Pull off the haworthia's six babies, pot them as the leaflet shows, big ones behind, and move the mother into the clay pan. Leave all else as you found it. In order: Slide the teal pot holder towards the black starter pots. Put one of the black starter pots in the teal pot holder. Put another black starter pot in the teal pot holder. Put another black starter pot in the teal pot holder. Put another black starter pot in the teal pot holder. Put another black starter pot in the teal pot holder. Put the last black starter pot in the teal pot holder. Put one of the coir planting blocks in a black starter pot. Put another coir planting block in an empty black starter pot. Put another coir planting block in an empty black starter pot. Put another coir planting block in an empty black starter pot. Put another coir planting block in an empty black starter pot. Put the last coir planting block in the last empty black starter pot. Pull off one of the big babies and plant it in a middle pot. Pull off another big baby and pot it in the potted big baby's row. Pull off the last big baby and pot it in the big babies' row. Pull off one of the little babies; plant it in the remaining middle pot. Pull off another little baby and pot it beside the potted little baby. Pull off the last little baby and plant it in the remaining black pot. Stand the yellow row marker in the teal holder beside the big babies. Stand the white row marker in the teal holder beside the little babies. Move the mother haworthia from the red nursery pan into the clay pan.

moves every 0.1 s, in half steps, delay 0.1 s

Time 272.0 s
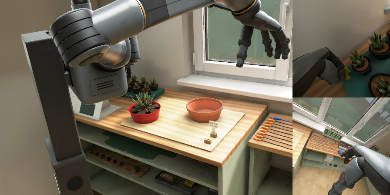C524 R570563435500600500590500544096t517487622i529606623m506607625r482607621e468530388 L453665720509599505434510426000t516464623i524446625m506448625r486457556e427585621

L497496505t500502500i500497500m500498500
L497476505t500508500i501491500m500490500r500501503e447496498
L500462500t500511500i501488500m500486500r500502506e413490496
L503456491t501510500r500503507
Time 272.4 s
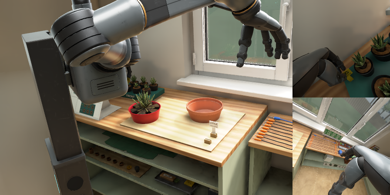C524 R570563436500600500590500544096t517487622i529606623m506607625r482607621e468530388 L453662721508600505434510426012t516469623i525440625m506441625r487458558e423585621

L510444493t501504500r500501506
L528434489r500501504
L546430485498500501500t500499500i500499500r500500503
L556430478
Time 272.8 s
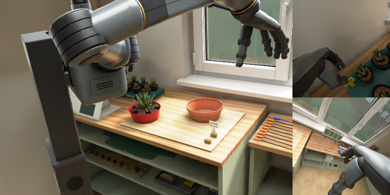C524 R569563436500600500590500544096t517487622i529606623m506607625r482607621e468530388 L457649719509599505434510426026t517475623i525432625m506432625r487460565e408578620

L560434470498502501500
L561444453499504503500
L562456436
L561468422498504501500
